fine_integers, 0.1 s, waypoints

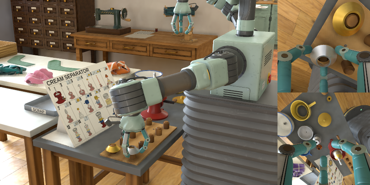R 438 -409 382, 0 0 -100, -47 88 0, 39, tips 0 -28 146, 24 14 146, -24 14 146. L 346 294 32, 0 0 -100, 88 -47 0, 55, tips 0 36 146, 32 -18 146, -30 -17 147. Base. Camera -263 1374 675, 45 -84 -32, -88 -47 0
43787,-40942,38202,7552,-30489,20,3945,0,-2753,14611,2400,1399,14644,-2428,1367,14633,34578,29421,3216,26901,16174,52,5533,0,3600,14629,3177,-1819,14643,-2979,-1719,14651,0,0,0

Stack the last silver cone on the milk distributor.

43744,-40930,38227,7553,-30496,5,4001,0,-2762,14609,2466,1434,14635,-2524,1403,14634,35020,27709,6005,26958,16226,58,4110,0,3463,14655,2930,-1694,14656,-2787,-1605,14611,16,12,3
